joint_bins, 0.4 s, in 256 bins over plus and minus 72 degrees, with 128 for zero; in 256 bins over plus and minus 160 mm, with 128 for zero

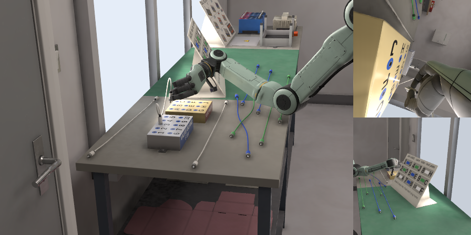R joints 29 32 80 78 -95 -142, 734 -84 88, 86 36 -35, -36 93 9, 0, tips 25 43 129, 24 68 131, 8 54 75, -13 52 67. Torso joints 574. Base. Camera 274 1637 673, 23 -91 -35, -97 -23 -4

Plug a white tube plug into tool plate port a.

128 128 128 128 128 128 0 128 128 128 128 128 128 128 128 128 128 128 128 128 128 128 128
